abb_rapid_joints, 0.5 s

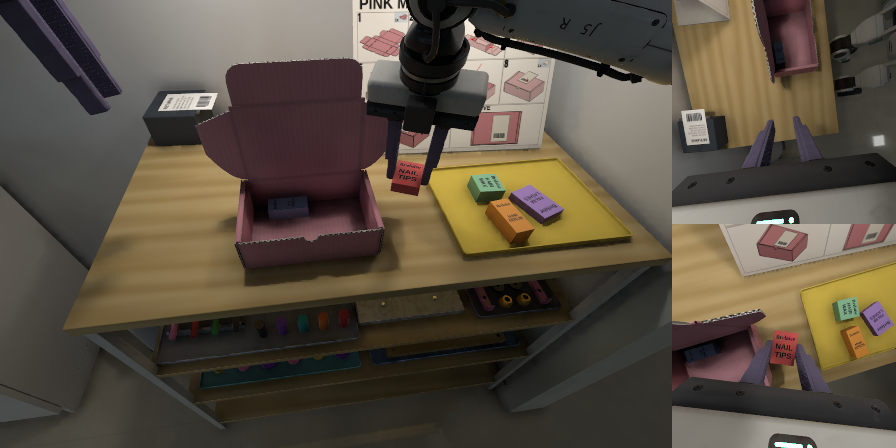R joints 98 35 -87 96 -95 97 -95, 521 -178 107, 19 -9 -98, -43 -90 0, 42. L joints 126 25 -124 52 -45 94 -70, 573 228 234, -1 -18 -98, -100 2 0, 34. Torso joints 255. Head -8 48. Camera 148 -11 422, 66 -9 -74, -14 -99 0
T_ROB_R: MoveAbsJ [98.3,35.4,-86.7,95.8,-94.7,96.6,-95.2], vmax, fine, tool0;
T_ROB_R: g_MoveTo 42.3;
T_ROB_L: MoveAbsJ [125.7,25.0,-124.0,52.0,-45.2,94.3,-70.3], vmax, fine, tool0;
T_ROB_L: g_MoveTo 34.5;
Set_torso [255.1];
Set_head [-7.9,48.1];

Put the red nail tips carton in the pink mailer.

T_ROB_R: MoveAbsJ [97.4,23.0,-85.7,90.5,-94.5,93.5,-109.2], vmax, fine, tool0;
T_ROB_R: g_MoveTo 32.3;
Set_head [-8.0,48.1];
